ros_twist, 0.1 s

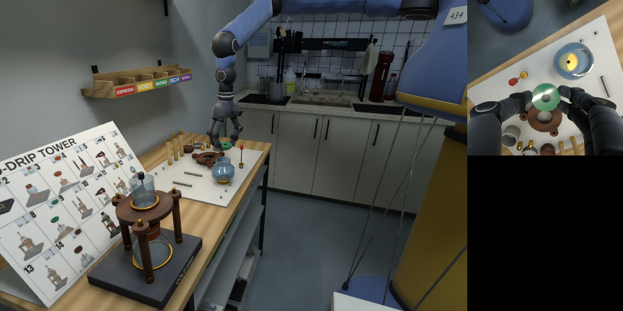R 687 -403 131, 0 0 -100, 90 43 0, 43, tips 0 -34 176, 15 32 178, -15 32 178. Base. Camera 873 517 492, -21 -89 -40, -97 23 1

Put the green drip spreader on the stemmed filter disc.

twist: {linear: {x: 0.110, y: 0.188, z: 0.083}, angular: {x: 0.00, y: 0.00, z: 0.00}}
gripper: {position: 0.028}
thumb: {thumb_x: 0.000, thumb_y: 0.000, thumb_z: 0.000}
index: {index_x: 0.000, index_y: 0.000, index_z: 0.000}
middle: {middle_x: 0.000, middle_y: 0.000, middle_z: 0.000}
cmd_vel: {linear: {x: 0.000, y: 0.000}, angular: {z: 0.00}}
